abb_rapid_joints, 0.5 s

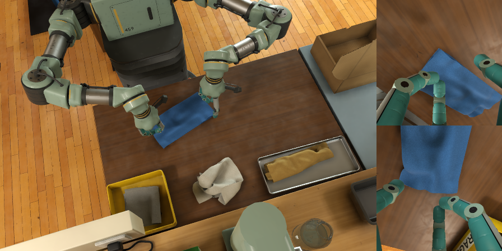R joints 104 23 -106 101 125 -86 102, 491 -54 890, 4 9 -100, 100 -4 3, 38, tips 0 -64 147, 8 4 147, -8 4 147. L joints 87 46 -81 118 128 -112 -74, 439 184 890, 2 -9 -100, 100 -4 2, 38, tips 0 63 147, 7 -4 147, -7 -4 147. Torso joints 281. Base. Camera 1003 17 1953, -42 5 -91, 27 96 -7
T_ROB_R: MoveAbsJ [103.8,22.9,-105.7,101.2,124.6,-85.6,102.4], vmax, fine, tool0;
T_ROB_R: g_MoveTo 38.0;
T_ROB_R: Set_thumb [0.0,-63.9,146.5];
T_ROB_R: Set_index [7.6,4.0,147.0];
T_ROB_R: Set_middle [-7.5,4.0,146.8];
T_ROB_L: MoveAbsJ [86.7,45.8,-81.2,118.1,127.6,-111.7,-73.9], vmax, fine, tool0;
T_ROB_L: g_MoveTo 37.7;
T_ROB_L: Set_thumb [0.0,63.5,146.6];
T_ROB_L: Set_index [7.4,-4.5,146.6];
T_ROB_L: Set_middle [-7.5,-3.9,146.8];
Set_torso [281.1];
Set_base [0.0,0.0,0.0];

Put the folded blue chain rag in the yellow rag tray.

T_ROB_R: MoveAbsJ [102.3,27.6,-100.3,109.9,122.7,-87.7,84.0], vmax, fine, tool0;
T_ROB_R: g_MoveTo 36.8;
T_ROB_R: Set_thumb [0.0,-63.9,146.3];
T_ROB_R: Set_index [6.5,3.9,146.1];
T_ROB_R: Set_middle [-6.8,3.7,146.5];
T_ROB_L: MoveAbsJ [86.0,47.1,-77.7,116.1,130.5,-115.5,-90.6], vmax, fine, tool0;
T_ROB_L: g_MoveTo 36.8;
T_ROB_L: Set_thumb [0.0,63.7,146.5];
T_ROB_L: Set_index [7.7,-4.7,146.5];
T_ROB_L: Set_middle [-7.3,-3.8,146.1];
Set_base [0.0,-0.1,0.0];
